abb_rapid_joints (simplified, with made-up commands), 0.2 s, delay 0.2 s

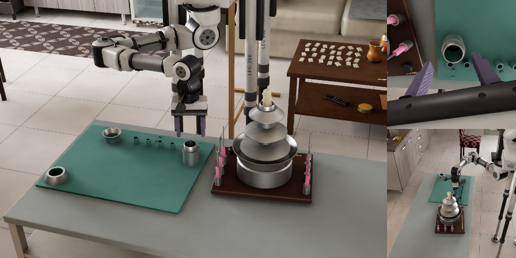R joints 52 89 -83 126 -87 95 60, 623 79 122, 2 1 -100, 26 -97 -1, 66. Torso joints 665. Base. Camera 1972 572 1024, -80 -29 -53, -32 95 -4
MoveAbsJ [51.5,89.1,-82.8,126.3,-87.4,95.2,59.7], v10, fine, tool0;
g_MoveTo 66.2;
Set_torso [664.8];
Set_base [0.0,0.0,0.0];

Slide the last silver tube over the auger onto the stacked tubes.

MoveAbsJ [51.4,88.3,-84.6,125.5,-87.9,94.9,59.2], v40, fine, tool0;
Set_base [0.1,0.0,0.0];
